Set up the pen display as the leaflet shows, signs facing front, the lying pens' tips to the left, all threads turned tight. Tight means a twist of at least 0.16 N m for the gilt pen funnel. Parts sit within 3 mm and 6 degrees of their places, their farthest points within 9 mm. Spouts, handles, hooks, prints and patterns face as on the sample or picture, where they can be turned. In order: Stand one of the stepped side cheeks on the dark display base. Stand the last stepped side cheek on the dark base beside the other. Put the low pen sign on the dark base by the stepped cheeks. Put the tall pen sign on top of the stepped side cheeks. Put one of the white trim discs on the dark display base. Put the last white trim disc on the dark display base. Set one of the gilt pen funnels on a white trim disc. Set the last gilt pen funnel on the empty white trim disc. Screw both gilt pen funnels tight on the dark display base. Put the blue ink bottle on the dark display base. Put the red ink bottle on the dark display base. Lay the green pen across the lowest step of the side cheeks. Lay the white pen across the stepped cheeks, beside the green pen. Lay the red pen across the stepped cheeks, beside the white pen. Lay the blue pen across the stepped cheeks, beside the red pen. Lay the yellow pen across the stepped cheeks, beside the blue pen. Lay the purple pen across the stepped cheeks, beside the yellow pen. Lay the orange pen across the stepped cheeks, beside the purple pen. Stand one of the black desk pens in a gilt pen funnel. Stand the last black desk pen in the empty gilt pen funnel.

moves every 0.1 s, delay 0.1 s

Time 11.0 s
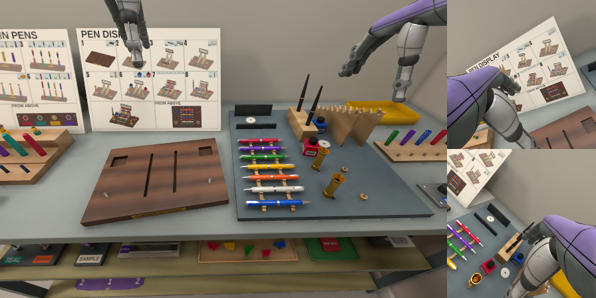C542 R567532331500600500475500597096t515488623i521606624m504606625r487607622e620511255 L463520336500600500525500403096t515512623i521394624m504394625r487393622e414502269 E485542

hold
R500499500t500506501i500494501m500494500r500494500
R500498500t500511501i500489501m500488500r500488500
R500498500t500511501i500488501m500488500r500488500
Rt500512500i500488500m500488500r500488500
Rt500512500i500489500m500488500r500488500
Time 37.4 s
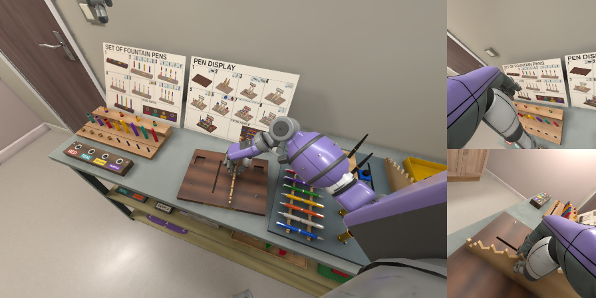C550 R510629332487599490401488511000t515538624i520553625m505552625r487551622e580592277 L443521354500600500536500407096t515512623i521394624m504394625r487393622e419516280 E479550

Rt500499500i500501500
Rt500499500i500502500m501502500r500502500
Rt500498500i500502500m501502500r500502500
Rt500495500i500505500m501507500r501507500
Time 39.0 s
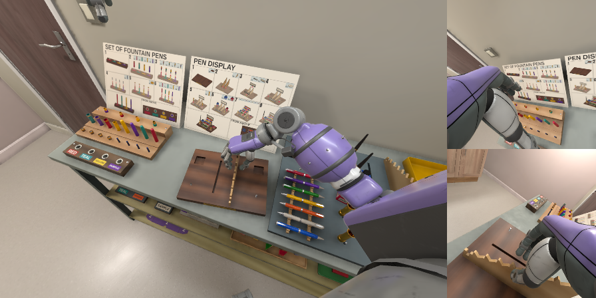C550 R512616332487599491402489516023t515528624i521566625m504566625r488566621e585588277 L443520354500600500535500407096t515512623i521394624m504394625r487393622e419516279 E479550

R548463498499532500500t501505499i500497499m500498499e533490468
R557469498499538500500t501510498i500494499m500496499e532491459
R562476498498541499500t500498501i500501500m499500500e524495454
R564480498498543499500i500503501e513499455
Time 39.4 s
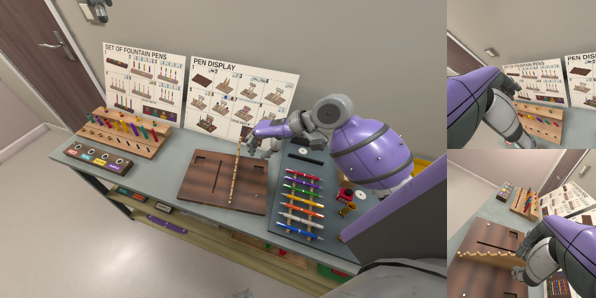C550 R533601332485599497420490559012t516535623i521561624m504563624r488566621e598584261 L444520354500600500535500407096t515512623i521394624m504394625r487393622e419516280 E479550

R564485499498543499500m500502501e505503458
R564490499498543499500e498506464
R566492498498544499500e494507471
R566495498498544500500
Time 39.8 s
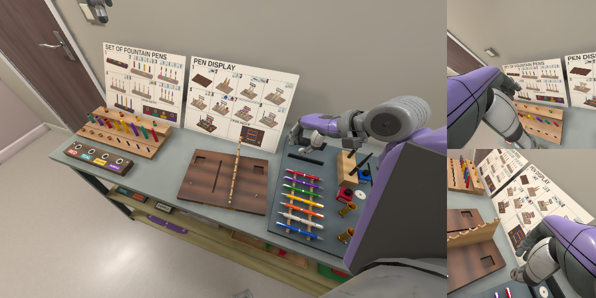C550 R559595332486599504470492595022t515528624i521565625m504565625r488566621e597587246 L443520354500600500535500407096t515512623i521394624m504394625r487393622e419516280 E479550

R567497498498545500500
R566499499498545500500
R567502499498546500500
R566505498498544500500
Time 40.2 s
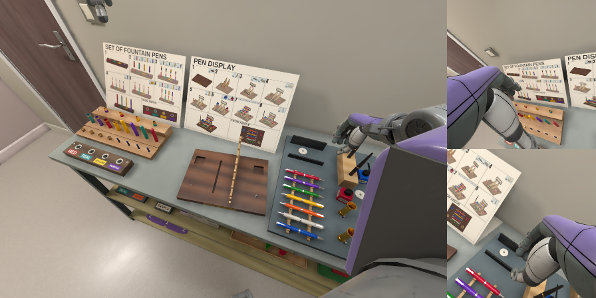C550 R587593331489599509534495594022t515528624i521565625m504565625r488566621e595589242 L443520354500600500535500407096t515512623i521394624m504394625r487393622e419516280 E479550

R566508498498544501500
R565511499499544501500
R564513499499544501500
R563517499499543501500
